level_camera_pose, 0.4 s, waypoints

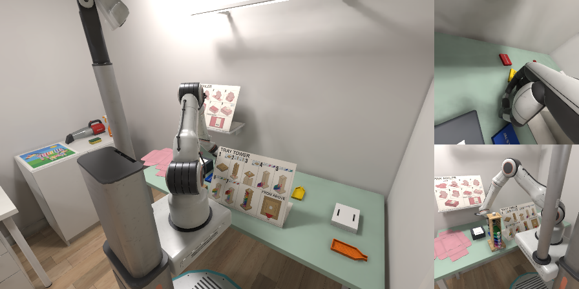R 25 749 1176, 0 100 0, 99 0 11, 4, tips 24 47 154, 26 83 156, 9 62 103, -14 57 92, -30 56 83. Base. Camera 1561, -2 42 91, 100 5 0
R506687544500600500599500511004t500500500i500500500m500500500r500500500l500500500 B500500500

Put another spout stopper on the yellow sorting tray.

R512669541500600500599500511000t501507498i501494498m500500493r500500493l501502494
